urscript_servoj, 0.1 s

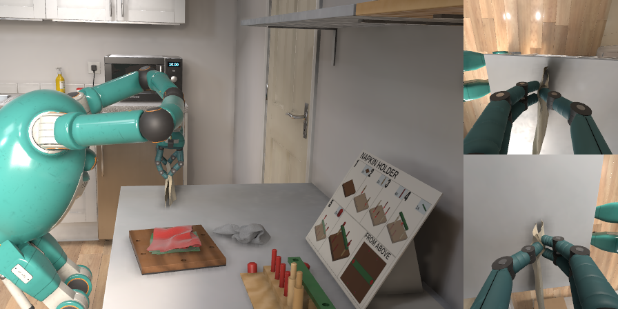R joints 116 62 -69 118 104 -93 -95, 419 -107 111, -7 1 -100, -100 4 7, 0, tips 0 -5 145, 12 8 147, -12 8 146. L joints 132 60 -90 113 -69 81 76, 430 88 110, -9 0 -100, 100 -3 -9, 0, tips 0 6 144, 12 -9 146, -12 -10 147. Torso joints 358. Base. Camera 305 -1797 559, 19 96 -22, 98 -18 3
servoj([2.0187, 1.0874, -1.2027, 2.0581, 1.8218, -1.6234, -1.6604]) # right
rq_move(255) # right
set_thumb([0.000, -0.005, 0.145]) # right
set_index([0.012, 0.008, 0.147]) # right
set_middle([-0.012, 0.008, 0.146]) # right
servoj([2.3085, 1.0480, -1.5713, 1.9758, -1.1973, 1.4155, 1.3300]) # left
rq_move(255) # left
set_thumb([0.000, 0.006, 0.144]) # left
set_index([0.012, -0.009, 0.146]) # left
set_middle([-0.012, -0.010, 0.147]) # left
set_torso([0.358])
set_base([0.000, 0.000, 0.0000])

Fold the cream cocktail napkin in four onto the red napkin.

servoj([1.9988, 1.0617, -1.2133, 1.9746, 1.8368, -1.6396, -1.7224]) # right
set_thumb([0.000, 0.010, 0.137]) # right
set_index([0.012, -0.005, 0.141]) # right
set_middle([-0.012, -0.003, 0.141]) # right
servoj([2.2781, 1.0177, -1.5758, 1.8871, -1.1734, 1.4384, 1.2632]) # left
set_thumb([0.000, -0.006, 0.139]) # left
set_index([0.012, 0.003, 0.141]) # left
set_middle([-0.012, 0.002, 0.142]) # left
